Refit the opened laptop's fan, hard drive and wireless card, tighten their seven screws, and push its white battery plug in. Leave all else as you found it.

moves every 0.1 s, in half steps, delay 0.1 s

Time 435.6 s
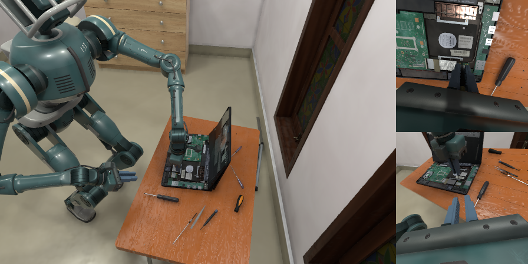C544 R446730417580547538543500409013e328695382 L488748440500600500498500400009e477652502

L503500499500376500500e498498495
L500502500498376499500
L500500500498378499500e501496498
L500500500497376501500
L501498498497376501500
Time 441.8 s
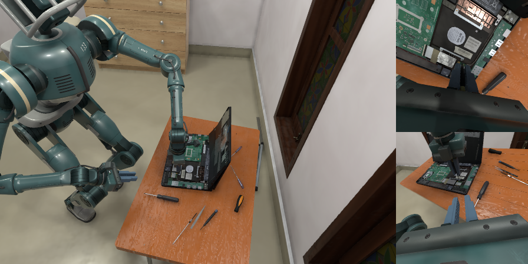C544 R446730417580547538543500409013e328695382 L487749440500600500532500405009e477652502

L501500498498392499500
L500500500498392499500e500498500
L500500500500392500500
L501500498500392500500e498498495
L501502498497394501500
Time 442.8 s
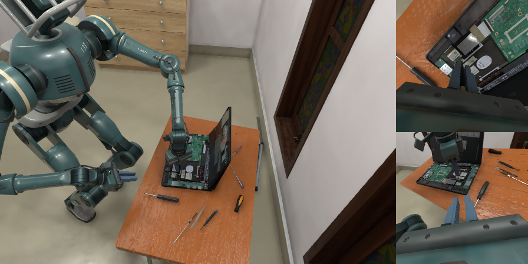C544 R446730417580547538543500409013e328695382 L488749440500600500584499555009e477653502

L500500500
hold
hold
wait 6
L499502502
hold
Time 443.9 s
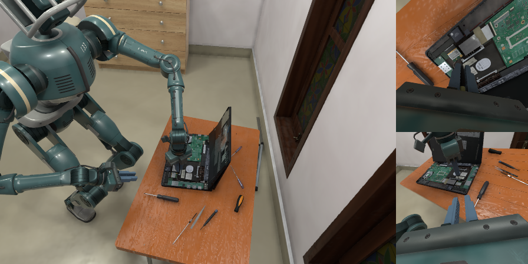C544 R446730417580547538543500409013e328695382 L488749440501600500583500556009e477653502

hold
hold
hold
L502500501
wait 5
L501500498
hold
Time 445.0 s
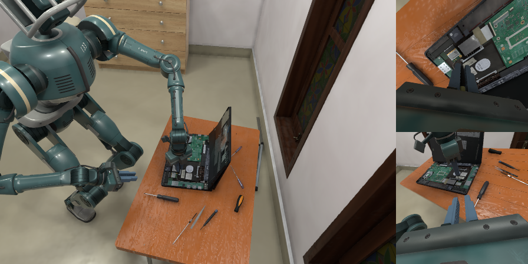C544 R446730417580547538543500409013e328695382 L488749440501600500583500556009e477653502

hold
hold
R500502500
R500504500 L500502500
R500504500 L500504500
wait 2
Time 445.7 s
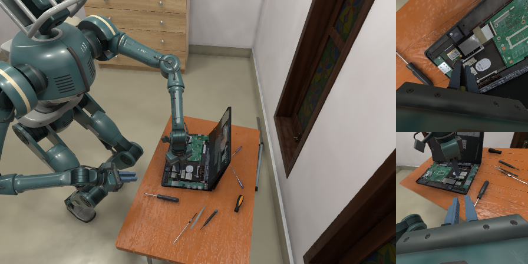C544 R446730417580547538543500409013e328695382 L488750440501600500583500556009e477653502

hold
L500502500500494500500
L498502499500490500500
L497502501500502500500
L497502501500516500500
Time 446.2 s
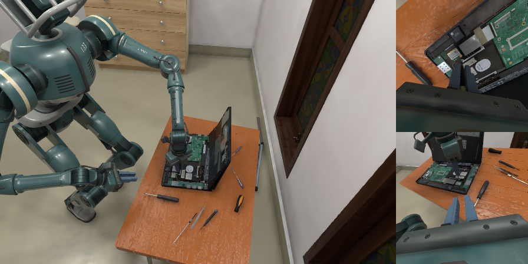C544 R446730417580547538543500409013e328695382 L488750440501600500580499559009e477653502

L500502500500510500500e502496496
L500502500500496500500
hold
hold
hold
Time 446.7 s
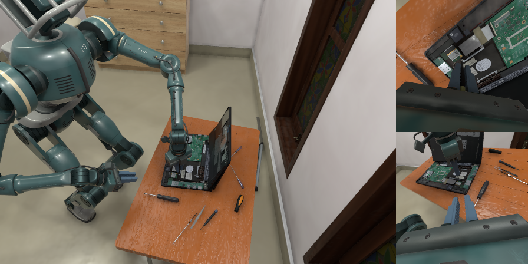C544 R446730417580547538543500409013e328696382 L488750440501600500583499556009e477653502

L500502500501508503500
L500502500501516503500
L500504500500530500500
L499504502501544498500
L499504502500564500500
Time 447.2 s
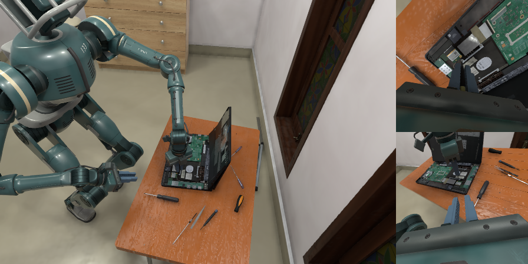C544 R446730417580547538543500409013e328696382 L488750440500600500590500543009e477653502

L497504501500580500500e500500500
L497504501502588501500
L497504501502588501500
L497504501502590501500e499500497
L497504501500590500500
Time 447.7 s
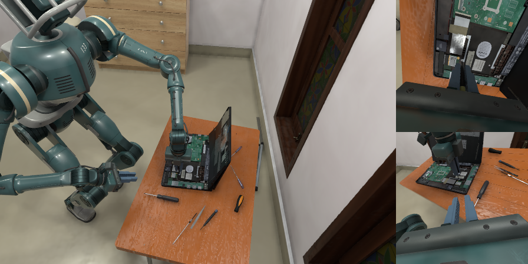C544 R446730417580547538543500409013e328696382 L488750440500600500596500473009e477653502

L497504501500590500500
L497504501502588501500
L497504501502588501500e499500497
L498504504502582501500
L498504504500554500500
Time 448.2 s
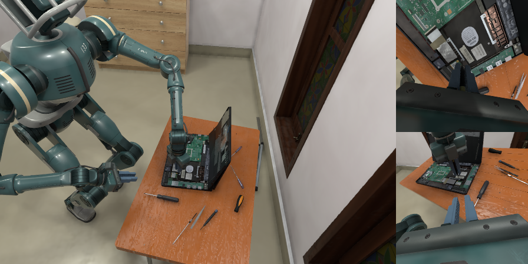C544 R446730417580547538543500409013e328696382 L487750440500600500548500412009e477653502

hold
hold
hold
L499504502502508501500
L499504502502518501500
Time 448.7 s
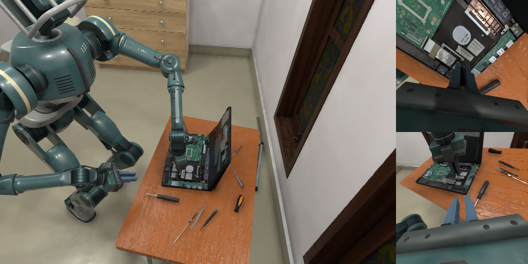C544 R446730417580547538543500409013e328696382 L487750440501600499533499406009e477653502

L499504502502532501500
L499504502502544501500
L499504502502558501500e499498497
L498504504500568500500
L498504504500574500500
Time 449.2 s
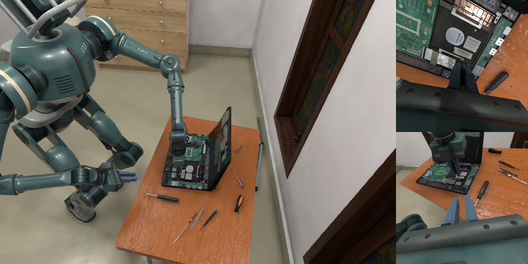C544 R446730417580547538543500409013e328696382 L487750440500600500496500400009e477653502

L499504502502572501500
L499504502502546501500
L499504502500518500500
L499504502500504500500
hold
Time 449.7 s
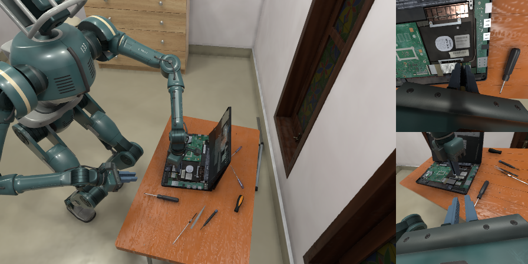C544 R446730417580547538543500409013e328696382 L487750440501600499457500410009e477653503

hold
L499500502
L499498502
L500494500
L500490500
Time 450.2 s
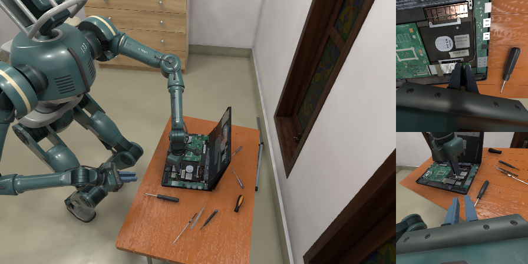C544 R446730417580547538543500409013e328696382 L487749440501600500457500410009e477653503

hold
L500496500
hold
hold
L500488500e503486497
L499476497
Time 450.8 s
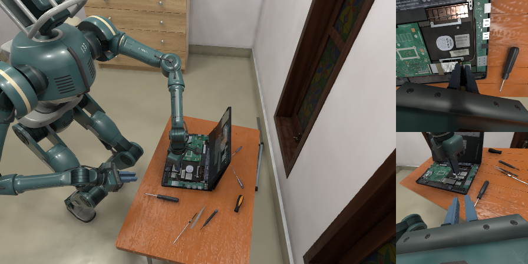C544 R446730417580547538543500409013e328696382 L487748440500600500457500410009e478652503

L495458487493500501500
L487450470481498502500
L480450438463494505500
L469456404444492507500e506498525
L462454381425488510500
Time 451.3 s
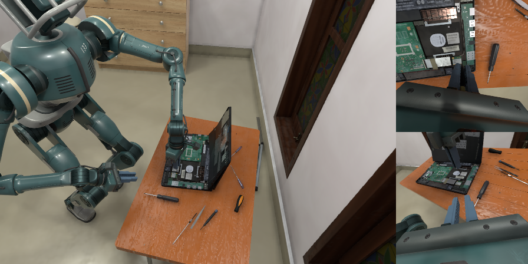C544 R446730417580547538543500409013e328696382 L484737431498598481460482410009e480647508

L461442370413486513500
L470420378405482516500
L480398394399478518500
L493380424398476517500
L508370453400476516500
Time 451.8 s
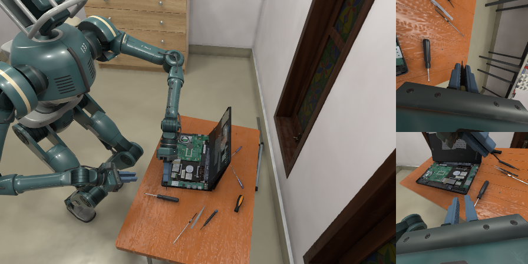C544 R446730417580547538543500409013e328696382 L476717401497554416479417448009e477665520

L530364492401476514500
L539364525402476512500e415616540
L548374559404474507500e418594535
L547388585411476501500e433568526
L540404609418478496500e449542529
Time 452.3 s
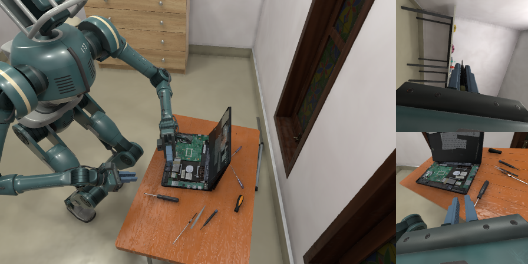C544 R446730417580547538543500410013e328696382 L485682405516472405492404527009e458691531

R501502498 L530422626425480490500
R506510487495500506500 L519442636434484485500
R514522469486502516500 L506458641441486480500
R525540441477504531500 L491472643448488474500e481506542
R533556414469506548500 L479484642454490470500e484500545
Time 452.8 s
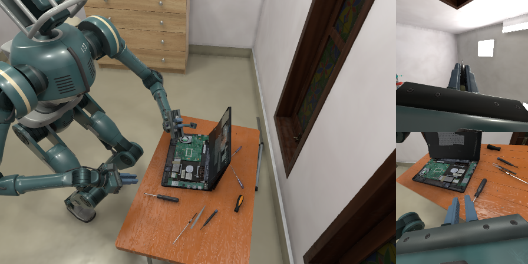C544 R448734413576555534542498409013e333697382 L491665439520422441475438574009e450696541

R537562390466510564500 L465496640462494467500e486494551
R535560375467514577500 L451508636469496462500e484490554
R526548380471518582500 L444516622477498463500e487488553
R518532394477518580500 L445520607484498464500e488486550
R509516423485514566500 L454516580489500471500e491486538
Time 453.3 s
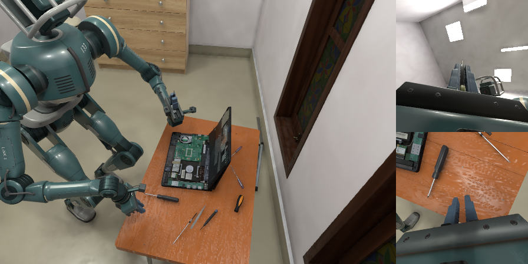C544 R456748384529596507534497406013e369694377 L480665473496406466457471586009e447693555

R504506449492510547500 L469512554494500480500
R499504473495506526500 L482508529496500489500
hold
L499502502
hold
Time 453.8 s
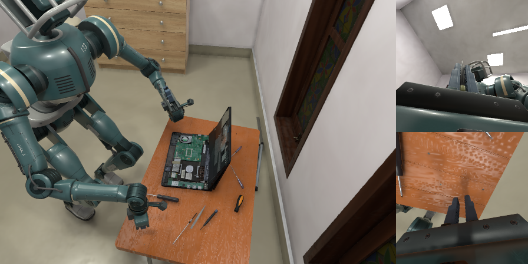C544 R457750374500600500529500404013e382689378 L474667483484406470454480587009e446692559

hold
R500500500 B500500509
B501499525
B501498543
L500500500 B501497554
B501497555
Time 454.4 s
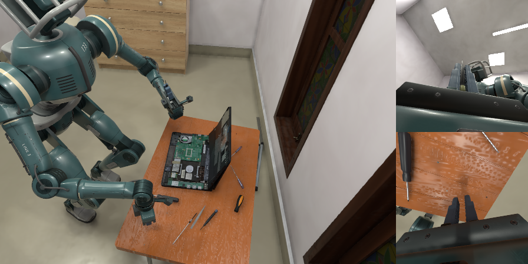C544 R466750382500600500537500407013e392689380 L474667491487406469447480582009e437692566

B501498546
B501499528
hold
hold
hold
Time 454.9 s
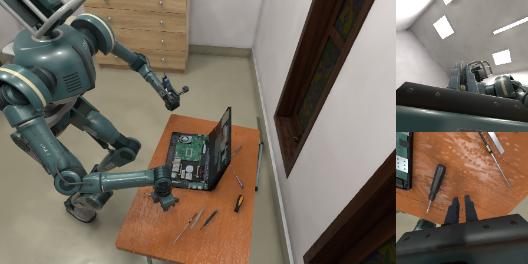C544 R477750393500600500547500412013e402689382 L472667503490406467438480576009e429692571

hold
hold
R500512500
R502524501
R503540503
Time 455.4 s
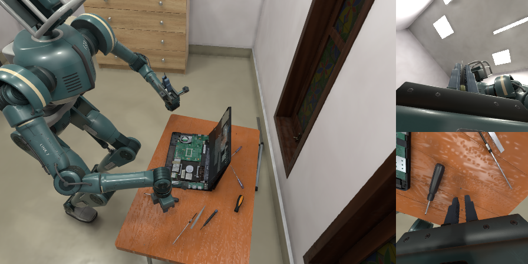C544 R476752393500600500547500412013e402689382 L472667502490406467438480576009e429692571

R503548503
R502544501
R502534501
R502522501
R500516500
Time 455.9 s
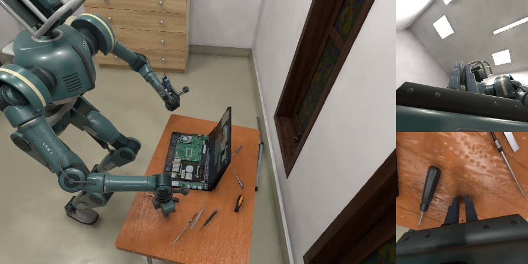C544 R477762393500600500547500412013e403690386 L472667502490406467438480576009e429692571

R500508500
R500510500
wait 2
R500506500500500500497
R500504500
R500504500500500500497
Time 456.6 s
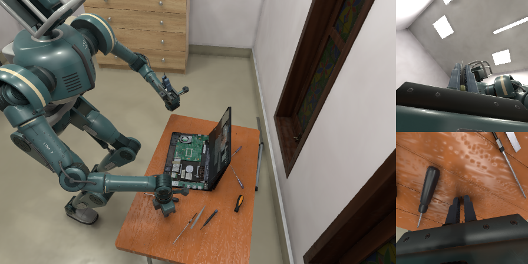C544 R477762393500600500547500412010e404690386 L472667502490406467438480576009e429692571

hold
R498504499500500500497
hold
hold
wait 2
R498504499500500500507
